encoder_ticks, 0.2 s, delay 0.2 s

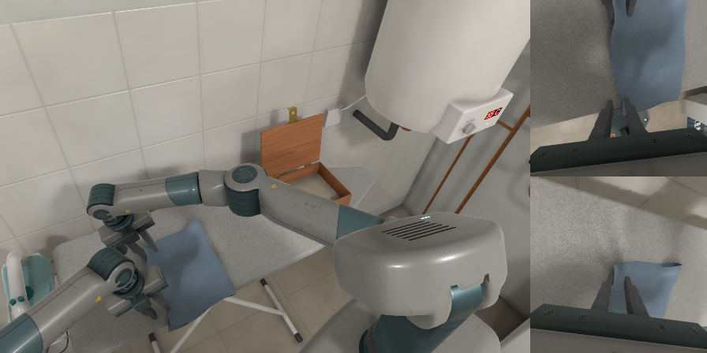R joints 81 -9 -96 47 -99 95 -113, 685 59 910, -4 -25 -97, -16 -95 26, 26. L joints 74 42 -89 117 -98 73 -116, 506 122 911, -5 -26 -96, -17 -95 27, 26. Torso joints 767. Base. Camera 54 250 1827, 50 -51 -70, -65 -75 8
2974,1941,961,2579,916,3126,759,26,2892,2529,1035,3379,929,2877,727,26,767,0,0,2048

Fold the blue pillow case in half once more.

2984,1958,966,2610,922,3136,770,26,2899,2532,1039,3384,938,2883,728,26,767,0,0,2048
